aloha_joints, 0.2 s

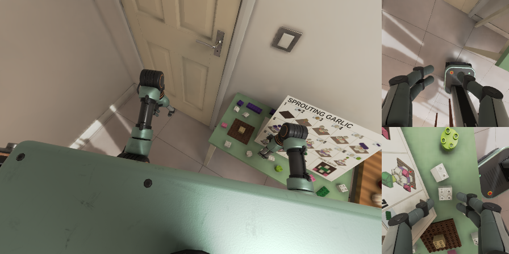R joints -1 16 90 16 -89 -145, 415 -333 796, 0 1 -100, -82 57 0, 42, tips 0 -30 146, 12 29 146, -12 28 146. L joints 11 -3 100 -4 -111 89, 468 219 914, 0 0 -100, 0 -100 0, 44, tips 0 31 146, 12 -30 147, -12 -30 147. Torso joints 821. Base. Camera 114 11 1561, 43 8 -90, 19 -98 0
[0.194, -0.061, 1.749, -0.064, -1.942, 1.559, 0.35, 0.000, 0.031, 0.146, 0.012, -0.030, 0.147, -0.012, -0.030, 0.147, -0.009, 0.278, 1.576, 0.283, -1.562, -2.538, 0.33, 0.000, -0.030, 0.146, 0.012, 0.029, 0.146, -0.012, 0.028, 0.146, 0.821, 0.000, 0.000, 0.000]

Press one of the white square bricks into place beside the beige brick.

[0.194, -0.061, 1.748, -0.064, -1.942, 1.559, 0.36, 0.000, 0.031, 0.146, 0.012, -0.030, 0.147, -0.012, -0.030, 0.147, -0.007, 0.273, 1.548, 0.278, -1.538, -2.546, 0.33, 0.000, -0.030, 0.146, 0.012, 0.029, 0.146, -0.012, 0.029, 0.146, 0.821, 0.000, 0.000, 0.000]
